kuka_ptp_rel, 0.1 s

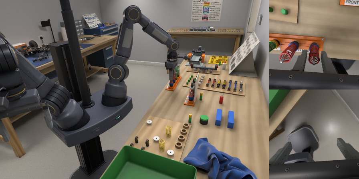R joints -26 -12 -34 100 -26 87 16, 310 -378 255, 0 1 -100, -39 -92 -1, 110. L joints 31 4 -26 108 -12 52 -34, 233 521 90, 0 0 -100, 30 -95 0, 34. Torso joints 504. Base. Camera 854 -449 589, -64 62 -45, 72 69 -7

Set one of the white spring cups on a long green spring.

L: PTP_REL {A1 -0.17, A2 -0.55, A3 0.07, A4 -0.25, A5 -0.26, A6 0.79, A7 0.18}
